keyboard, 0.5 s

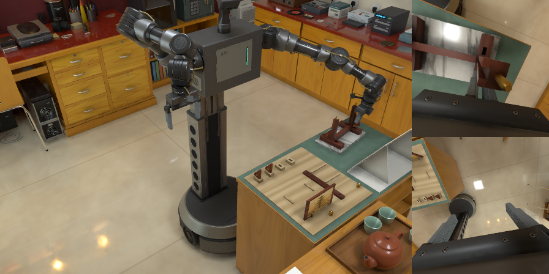R -107 788 1182, 0 100 0, -82 0 -58, 110. L 822 1234 1801, -15 98 15, 74 1 68, 9. Base. Camera 1332, -2 59 81, 100 3 0

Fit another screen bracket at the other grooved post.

L> f12 x9
